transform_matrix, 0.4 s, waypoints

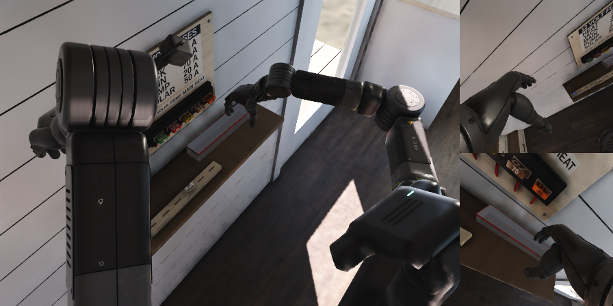R 591 -382 84, 3 0 -100, 100 -1 3, 68, tips 15 5 124, 24 88 126, 7 89 125, -10 40 66, -21 39 60. L 453 149 505, 0 0 -100, -100 0 0, 96, tips 15 12 123, 21 -106 124, 4 -106 125, -13 -107 122, -28 -104 102. Base. Camera 127 289 906, 38 -51 -77, -79 -61 1
right matrix: 0.015 1.000 0.026 0.591 1.000 -0.015 0.000 -0.382 0.000 0.026 -1.000 0.084; gripper: 0.068; thumb: 0.015 0.005 0.124; index: 0.024 0.088 0.126; middle: 0.007 0.089 0.125; ring: -0.010 0.040 0.066; little: -0.021 0.039 0.060
left matrix: 0.000 -1.000 -0.002 0.453 -1.000 0.000 0.001 0.149 -0.001 0.002 -1.000 0.505; gripper: 0.096; thumb: 0.015 0.012 0.123; index: 0.021 -0.106 0.124; middle: 0.004 -0.106 0.125; ring: -0.013 -0.107 0.122; little: -0.028 -0.104 0.102
base: 0.000 0.000 0.000

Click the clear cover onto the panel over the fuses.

right matrix: 0.015 1.000 0.026 0.598 1.000 -0.015 -0.001 -0.379 0.000 0.026 -1.000 0.068; gripper: 0.065; thumb: 0.015 0.008 0.124; index: 0.024 0.086 0.126; middle: 0.007 0.086 0.125; ring: -0.010 0.041 0.066
left matrix: 0.000 -1.000 0.000 0.453 -1.000 0.000 0.001 0.149 -0.001 0.000 -1.000 0.505
